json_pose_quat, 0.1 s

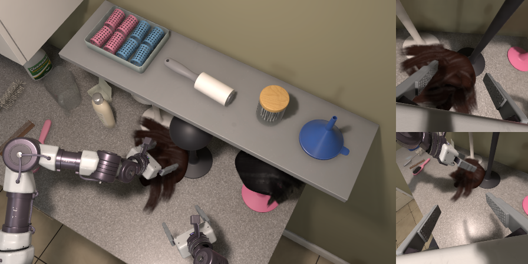R 472 -94 223, 41 67 -62, 85 -53 0, 104. L 644 90 143, 66 -18 -72, -27 -96 -1, 104. Camera 242 -297 1473, 37 22 -90, 50 -87 -1
{"right": {"position": [0.472, -0.094, 0.223], "rotation": [0.214, -0.786, -0.436, -0.382], "gripper": 0.104}, "left": {"position": [0.644, 0.090, 0.143], "rotation": [0.048, 0.919, -0.129, 0.368], "gripper": 0.104}}

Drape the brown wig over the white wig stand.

{"right": {"position": [0.472, -0.093, 0.223]}, "left": {"position": [0.656, 0.082, 0.126], "rotation": [0.049, 0.919, -0.129, 0.370]}}
